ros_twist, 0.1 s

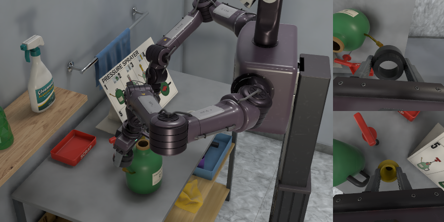R 495 -157 953, 27 14 -95, 46 -89 0, 34. L 472 181 1053, 28 -8 -96, 30 95 1, 66. Base. Camera 77 1443 2220, 16 -79 -60, -98 -20 1

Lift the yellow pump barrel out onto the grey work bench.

right_twist: {linear: {x: 0.012, y: -0.020, z: -0.133}, angular: {x: 0.01, y: -0.03, z: -0.06}}
right_gripper: {position: 0.000}
left_twist: {linear: {x: 0.000, y: 0.000, z: 0.000}, angular: {x: 0.00, y: 0.00, z: 0.00}}
left_gripper: {position: 0.056}
cmd_vel: {linear: {x: 0.000, y: 0.000}, angular: {z: 0.00}}
